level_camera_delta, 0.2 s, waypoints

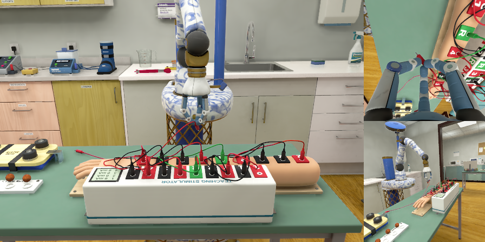R 42 320 879, -2 100 -7, -33 -8 -94, 6, tips 0 -16 146, 7 3 143, -8 4 144. Base. Camera 1297, -1 34 94, 100 2 0

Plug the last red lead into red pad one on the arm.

R556480453465467506494t500500500i493499497m508499497 B500500500
